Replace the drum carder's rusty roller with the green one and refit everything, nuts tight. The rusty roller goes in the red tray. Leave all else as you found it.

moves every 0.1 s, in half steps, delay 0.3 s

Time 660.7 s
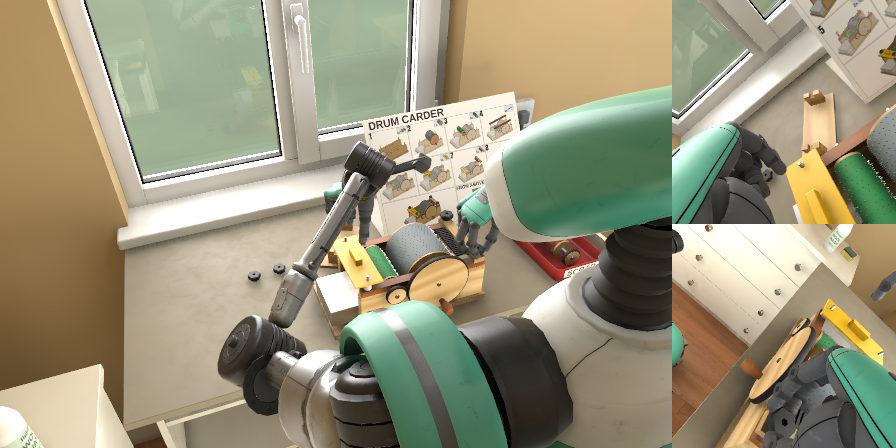C537 R560668449500600500404500473017t515530624i525560625m506566625r490540562l479539556e649623408 L503651450499600499530499405035t515488624i515419625m507457574r490459566l479461560e466642366

R501498504502562500500r500501497l500501498
R501498506502562500500l500501498e522484487
R503498507502562500500l500501498
R503498507502562500500r499501499
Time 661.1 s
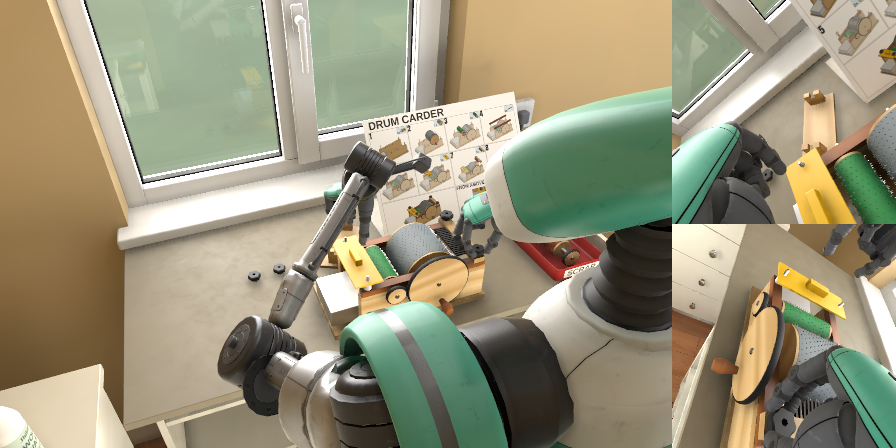C537 R560668449500600500401500512017t514531624i524559625m506566625r490540559l479540554e656621404 L502651450499600499531499405035t515488624i515419625m507457574r490459566l479461560e466642366

R502498509500562498500
R504498509500560498500
R506498508502546499500r500501499l500501499
R506498508502532499500
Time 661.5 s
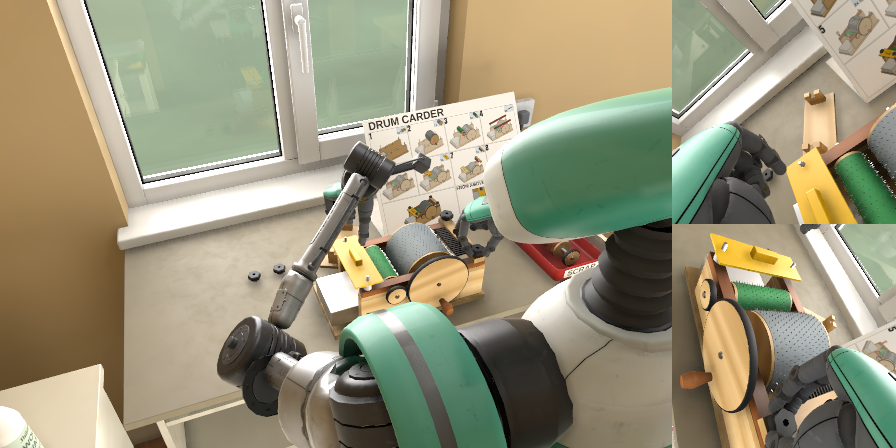C537 R559668449500600499419500559017t513531623i523559625m506566625r490541557l478541552e658620402 L502651450499600499531499405035t515488624i515419625m507457574r490459566l479461560e466642366

R508498508502526499500t509532486i498486494m499480491r500501499
R504500501500490500500
hold
Rt510532486r500501500
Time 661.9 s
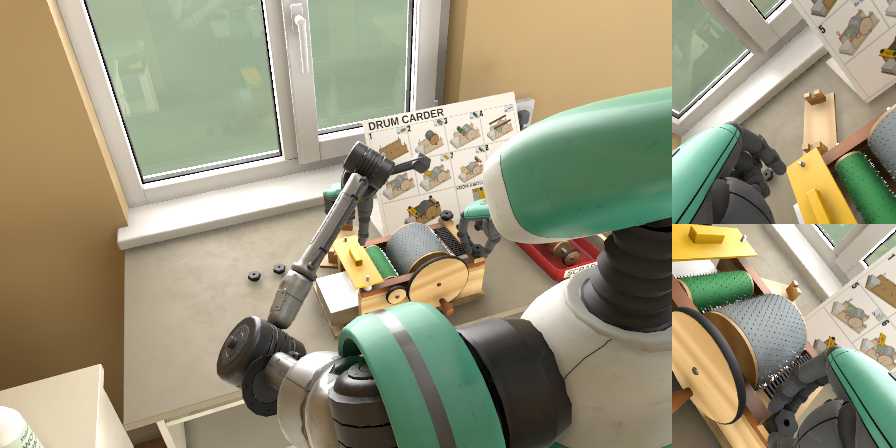C537 R558668449500600500436500577016t511531623i523558625m506567625r490542556l478542551e657622403 L502651450499600499531499405035t515488624i515419625m507457574r490459566l479461560e466642366

hold
hold
R502500500t505517495i498494498m500490497
R500500500t499500500i500500501m500499500r500499500
